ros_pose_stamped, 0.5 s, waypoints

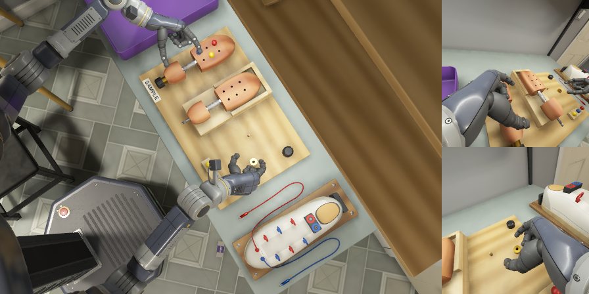R 594 -105 74, 52 48 -71, 68 -74 -1, 36, tips 15 12 124, 15 82 125, 6 44 75, -10 41 66, -21 39 60. L 599 239 132, -15 -80 -58, -98 18 0, 59, tips 15 3 124, 15 -97 125, 6 -44 74, -10 -40 66, -21 -39 60. Base. Camera 421 -196 1329, 10 13 -99, 83 -56 1
right_pose: {position: {x: 0.5943, y: -0.1048, z: 0.0739}, orientation: {x: -0.862, y: -0.333, z: -0.354, w: 0.143}}
right_gripper: {position: 0.0357}
right_thumb: {thumb_x: 0.0154, thumb_y: 0.0121, thumb_z: 0.1244}
right_index: {index_x: 0.0153, index_y: 0.0819, index_z: 0.1254}
right_middle: {middle_x: 0.0061, middle_y: 0.0438, middle_z: 0.0745}
right_ring: {ring_x: -0.0098, ring_y: 0.0406, ring_z: 0.0663}
right_little: {little_x: -0.0209, little_y: 0.0394, little_z: 0.0600}
left_pose: {position: {x: 0.5987, y: 0.2386, z: 0.1322}, orientation: {x: 0.568, y: -0.683, z: 0.295, w: 0.353}}
left_gripper: {position: 0.0591}
left_thumb: {thumb_x: 0.0150, thumb_y: 0.0035, thumb_z: 0.1244}
left_index: {index_x: 0.0154, index_y: -0.0973, index_z: 0.1251}
left_middle: {middle_x: 0.0061, middle_y: -0.0439, middle_z: 0.0740}
left_ring: {ring_x: -0.0099, ring_y: -0.0402, ring_z: 0.0661}
left_little: {little_x: -0.0215, little_y: -0.0389, little_z: 0.0598}
base: {forward: 0.0000, left: 0.0000, turn_left: 0.000}

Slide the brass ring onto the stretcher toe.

right_pose: {position: {x: 0.6005, y: -0.1245, z: 0.0604}, orientation: {x: -0.845, y: -0.373, z: -0.350, w: 0.153}}
right_gripper: {position: 0.0362}
right_thumb: {thumb_x: 0.0154, thumb_y: 0.0117, thumb_z: 0.1244}
right_index: {index_x: 0.0153, index_y: 0.0822, index_z: 0.1255}
right_middle: {middle_x: 0.0059, middle_y: 0.0437, middle_z: 0.0741}
right_ring: {ring_x: -0.0098, ring_y: 0.0406, ring_z: 0.0655}
right_little: {little_x: -0.0207, little_y: 0.0394, little_z: 0.0601}
left_pose: {position: {x: 0.5987, y: 0.2387, z: 0.1321}, orientation: {x: 0.568, y: -0.683, z: 0.295, w: 0.353}}
left_gripper: {position: 0.0589}
left_thumb: {thumb_x: 0.0152, thumb_y: 0.0034, thumb_z: 0.1240}
left_index: {index_x: 0.0156, index_y: -0.0971, index_z: 0.1248}
left_middle: {middle_x: 0.0061, middle_y: -0.0439, middle_z: 0.0741}
left_ring: {ring_x: -0.0099, ring_y: -0.0404, ring_z: 0.0661}
left_little: {little_x: -0.0211, little_y: -0.0391, little_z: 0.0598}
base: {forward: 0.0000, left: -0.0001, turn_left: 0.000}
